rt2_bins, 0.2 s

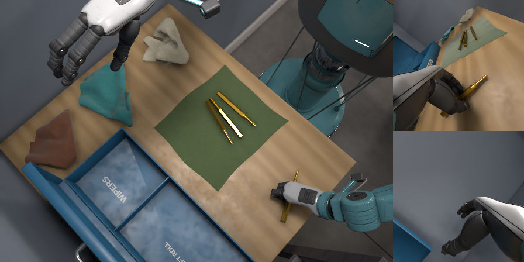R 761 -201 1338, 67 0 -74, 74 -1 67, 80, tips 15 -1 124, 21 94 125, 4 95 125. L 573 187 865, -1 2 -100, -39 92 2, 29, tips 15 -25 125, 21 -68 125, 4 -69 125. Base. Camera 821 64 1773, -21 -20 -96, -70 72 1

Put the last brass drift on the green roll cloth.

0 128 128 128 128 128 128 41 128 128 128 128 128 128 128 128 128 128 128 127 128 128 128 204 128 122 128 128 131 129 129 131 129 128 128 128
